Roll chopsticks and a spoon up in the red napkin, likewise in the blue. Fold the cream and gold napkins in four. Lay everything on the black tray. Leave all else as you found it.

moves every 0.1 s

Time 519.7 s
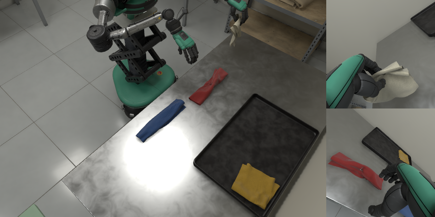C554 R531715482506600495573492432073t515503624i521590625m504591625r488591622l473589609e428687482 L604710542520597488416523550000t516454621i520440625m504441625r487446622l472444609e573708636

hold
B501499500
B503495500
B507490500
B512484500
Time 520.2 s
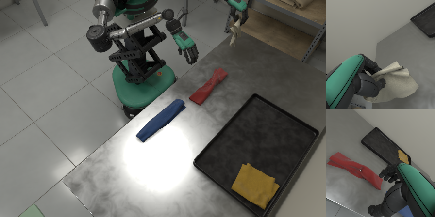C554 R531714481506600494573492432073t515503624i521590625m504591625r488591622l473589609e428687480 L603709540520597488416523550000t516454621i520440625m504441625r487446622l472444609e572708634

B516478500
B520473499
B523469499
B526464499
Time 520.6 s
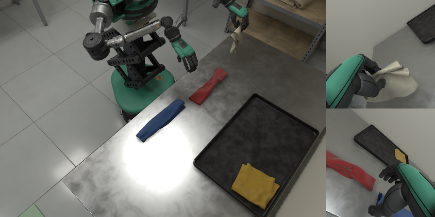C554 R529714466506600494573492432073t515503624i521590625m504591625r488591622l473589609e426687466 L602710526520597488416523550000t516454621i520440625m504441625r487446622l472444609e571708619

B529460500
B532456500
B534453499
B536450499
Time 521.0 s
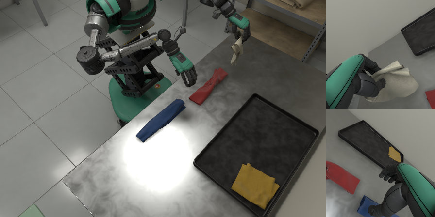C554 R526714443506600494573492432073t515503624i521590625m504591625r488591622l473589609e423687443 L599710502520597488416523550000t516454621i520440625m504441625r487446622l472444609e568708596

B538448499
B539446499
B539446499
B540446499
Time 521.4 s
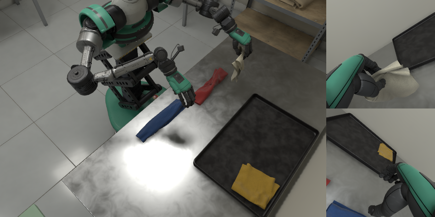C554 R523715414506600495573492432073t515503624i521590625m504591625r488591622l473589609e420687415 L596710473520597488417523550000t516454621i520440625m504441625r487446622l472444609e565708568

B540446499
B539446499
B537448499
B536450499
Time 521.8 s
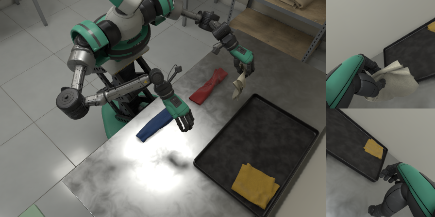C554 R519715385506600495573492432073t515503624i521590625m504591625r488591622l473589609e416687386 L592710444519597488417523550000t516454621i520440625m504441625r487446622l472444609e562708539

B534453499
B532456500
B529460500
B527464499
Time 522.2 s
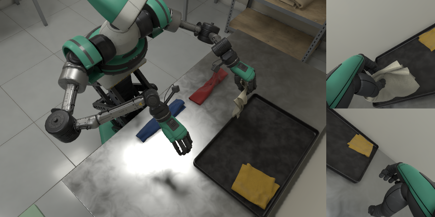C554 R516715361506600495573492432073t515503624i521590625m504591625r488591622l473589609e413687363 L589710420519597488417523551000t516454621i520440625m504441625r487446622l472444609e559708515

B523468499
B519473500
B515479500
B512484499
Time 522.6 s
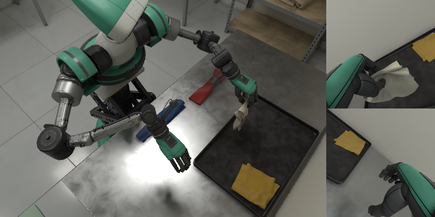C554 R514715346506600495572492431073t515503624i521590625m504591625r488591622l473589609e411687348 L587710405520597488417523551000t516454621i520440625m504441625r487446622l472444609e557708500

B508490499
B504495500
hold
hold
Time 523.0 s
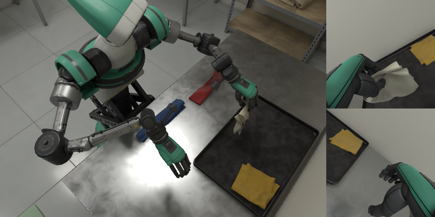C554 R513715343506600495572492431073t515503624i521590625m504591625r488591622l473589609e410687344 L587710402519597488417523551000t516454621i520440625m504441625r487446622l472444609e557708496

hold
hold
hold
hold
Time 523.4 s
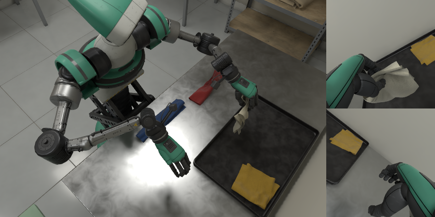C554 R513715343506600495572492431073t515503624i521590625m504591625r488591622l473589609e410687345 L587710402519597488417523551000t516454621i520440625m504441625r487446622l472444609e557708496

hold
hold
hold
hold
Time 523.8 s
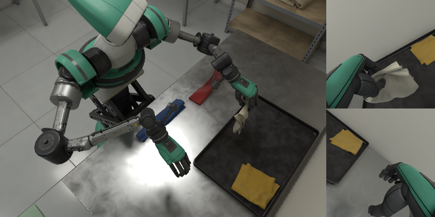C554 R513715343506600495572492431073t515503624i521590625m504591625r488591622l473589609e410687345 L587710402519597488417523551000t516454621i520440625m504441625r487446622l472444609e557708496

L497505505502500503500
L494511510503500505500
L493513511503500505500
L495512509503500505500
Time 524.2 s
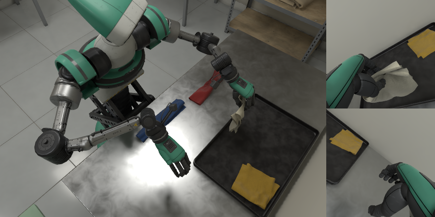C554 R513714343506600495572492431073t515503624i521590625m504591625r488591622l473589609e410687345 L584714406513599492416516552000t516454621i520440625m504441625r487446622l472444609e557709499

L497511505503500505500
L499510502503501504500
L501510499
L504510497501501502500
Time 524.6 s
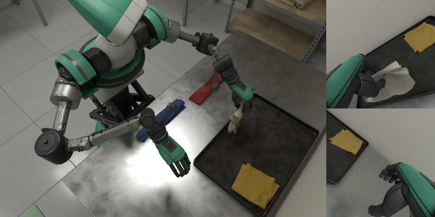C554 R513715343506600495572492431073t515503624i521590625m504591625r488591622l473589609e410687345 L584719406508600495416510553000t516454621i520440625m504441625r487446622l472444609e556710499

L506509494
L509508492501500501500
L510507490501501501500
L511507489
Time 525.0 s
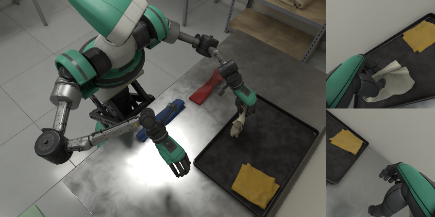C554 R513715343506600495572492431073t515503624i521590625m504591625r488591622l473589609e410687345 L588723403506600496416507554000t516454621i520440625m504441625r487446622l472444609e556710496

L511507490501501501500
L511507490501501501500
L510507489500501501500
L511507489500502501500
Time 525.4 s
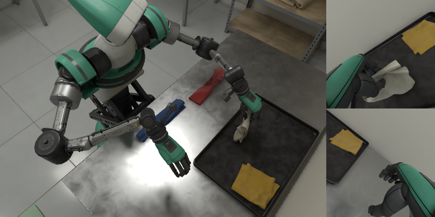C554 R513715343506600495572492431073t515503624i521590625m504591625r488591622l473589609e410687345 L593726398504600497417505555000t516454621i520440625m504441625r487446622l472444609e555710492

L512507489501502501500
L512507490501501501500
L511508490500501501500
L510509490500502501500
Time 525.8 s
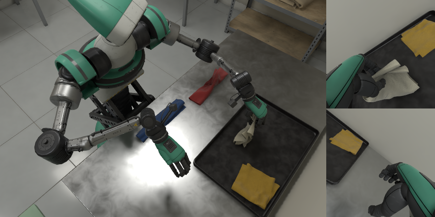C554 R513715343506600495572492431073t515503624i521590625m504591625r488591622l473589609e410687345 L598730394502600498418502557000t516454621i520440625m504441625r487446622l472444609e555710487

L510510490501502501500
L511511490
L511512490501501501500
L510511490
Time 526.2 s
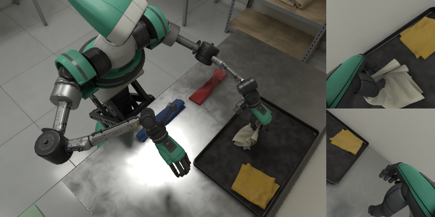C554 R513715343506600495572492431073t515503624i521590625m504591625r488591622l473589609e410687345 L602735390500600500419500559000t516454621i520440625m504441625r487446622l472444609e554709482

L505506494500501500500
hold
L500500501
hold
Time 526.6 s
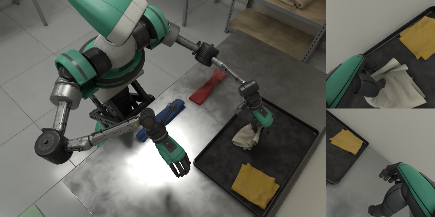C554 R513714343506600495572492431073t515503624i521590625m504591625r488591622l473589609e410687345 L603736389500600500420500560000t516454621i520440625m504441625r487446622l472444609e554709480

hold
hold
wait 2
L499492501498500499500
L499485502497499497500
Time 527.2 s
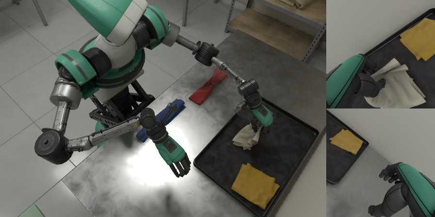C554 R513715343506600495572492431073t515503624i521590625m504591625r488591622l473589609e410687345 L603734389501600498420502560000t516454621i520440625m504441625r487446622l472444609e554709481

L499483503497499495500
L499484502497499495500e503497509
L499485501496499495500
L500485501496499494500
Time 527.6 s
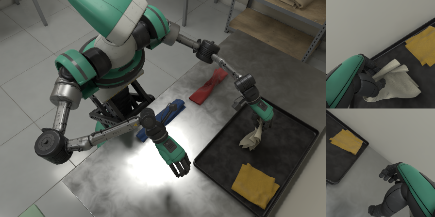C554 R513715343506600495572492431073t515503624i521590625m504591625r488591622l473589609e410687345 L603727389510599493419512558000t516454621i520440625m504441625r487446622l472444609e555709484

L500486501495500494500
L501485501495500493500
L503485500494499492500
L505485498494499492500
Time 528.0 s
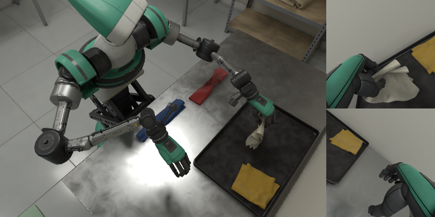C554 R513714343506600495572492431073t515503624i521590625m504591625r488591622l473589609e410687345 L605721389521597485421525556000t516454621i520440625m504441625r487446622l472444609e555709487

L506487497494499492500
L507488496493499491500
L507492495493499491500
L507495495494500491500
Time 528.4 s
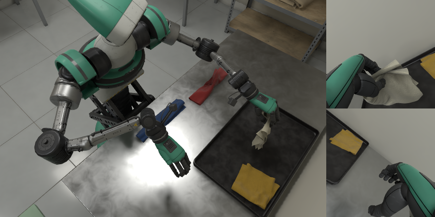C554 R513715343506600495572492431073t515503624i521590625m504591625r488591622l473589609e410687345 L608716386533591477425540552000t516454621i520440625m504441625r487446622l472444609e555710489

L506498495494500492500
L507499495494500492500
L508500494494500492500
L508501493494500492500
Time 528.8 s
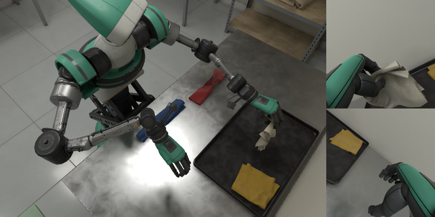C554 R513715343506600495572492431073t515503624i521590625m504591625r488591622l473589609e410687345 L612716384544585469431553548000t516454621i520440625m504441625r487446622l472444609e554713490

L508501491494499492500
L509501491495499493500e498503497
L509501491495500493500
L509500492495500493500
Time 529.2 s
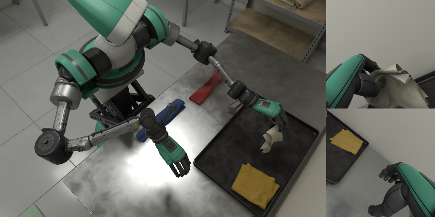C554 R513715343506600495572492431073t515503624i521590625m504591625r488591622l473589609e410687345 L616716379553577463437564544000t516454621i520440625m504441625r487446622l472444609e553715488

L505501495497500496500
L502499498499500498500
hold
hold
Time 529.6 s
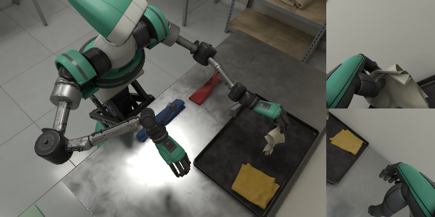C554 R513714343506600495572492431073t515503624i521590625m504591625r488591622l473589609e410687345 L617716378555574462439567543000t516454621i520440625m504441625r487446622l472444609e553715487

hold
hold
hold
L500499502
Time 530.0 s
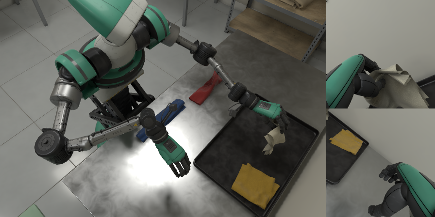C554 R513715343506600495572492431073t515503624i521590625m504591625r488591622l473589609e410687345 L617716378555574462439567543000t516454621i520440625m504441625r487446622l472444609e553715487

hold
hold
hold
hold
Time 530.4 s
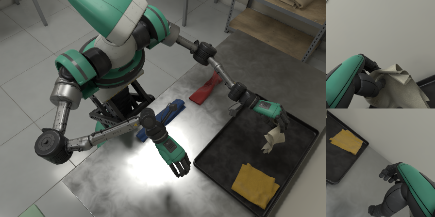C554 R513715343506600495572492431073t515503624i521590625m504591625r488591622l473589609e410687345 L617716379555575462439567543000t516454621i520440625m504441625r487446622l472444609e553715488

hold
hold
hold
hold
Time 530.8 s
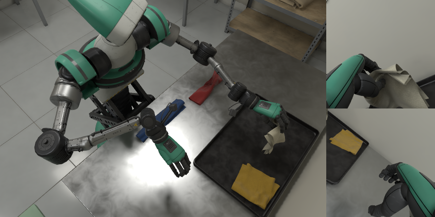C554 R513715343506600495572492431073t515503624i521590625m504591625r488591622l473589609e410687345 L617716379555575462439567543000t516454621i520440625m504441625r487446622l472444609e553715488

hold
hold
hold
hold
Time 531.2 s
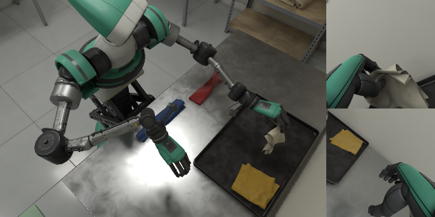C554 R513715343506600495572492431073t515503624i521590625m504591625r488591622l473589609e410687345 L617716379555574462439567543000t516454621i520440625m504441625r487446622l472444609e553715488

hold
hold
L505504495
L510508490499500499500
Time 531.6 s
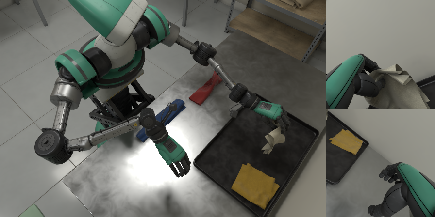C554 R513714343506600495572492431073t515503624i521590625m504591625r488591622l473589609e410687345 L619717377555574462439567543000t516454621i520440625m504441625r487446622l472444609e552715487

L511509489
L509509491
L505508495
L502507498499500499500
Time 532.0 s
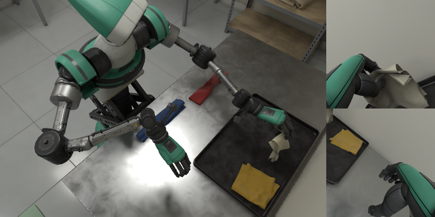C554 R513715343506600495572492431073t515503624i521590625m504591625r488591622l473589609e410687345 L622721374555574461440568542000t516454621i520440625m504441625r487446622l472444609e551716482

L499507501
L496507504
L492506508499500499500
L490506510
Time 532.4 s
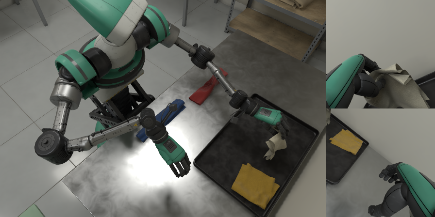C554 R513715343506600495572492431073t515503624i521590625m504591625r488591622l473589609e410687345 L620724376556572460441569542000t516454621i520440625m504441625r487446622l472444609e550718485

L489506511500501499500
L488505511e500503517
L489506511499501500500
L490506510499501500500
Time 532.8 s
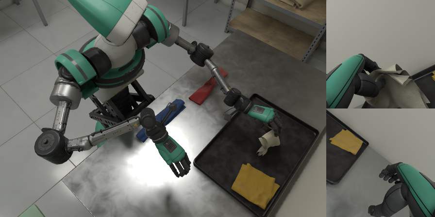C554 R513714343506600495572492431073t515503624i521590625m504591625r488591622l473589609e410687345 L615727381556572459442570542000t516454621i520440625m504441625r487446622l472444609e550721491

L490506510
L490505510500501499500
L489505510
L490504509
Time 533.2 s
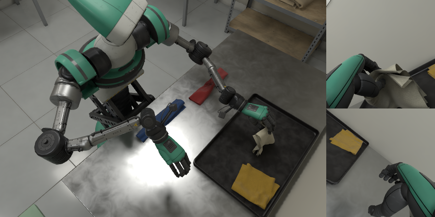C554 R513715343506600495572492431073t515503624i521590625m504591625r488591622l473589609e410687345 L610729385557571458443570542000t516454621i520440625m504441625r487446622l472444609e549723497

L494503506
hold
hold
L500499500
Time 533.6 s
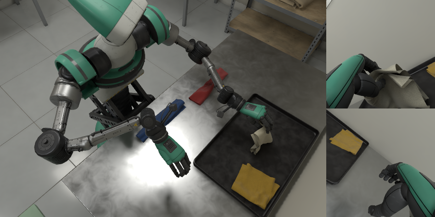C554 R513715343506600495572492431073t515503624i521590625m504591625r488591622l473589609e410687345 L610730386557571458443570542000t516454621i520440625m504441625r487446622l472444609e548724499

hold
hold
hold
hold
hold
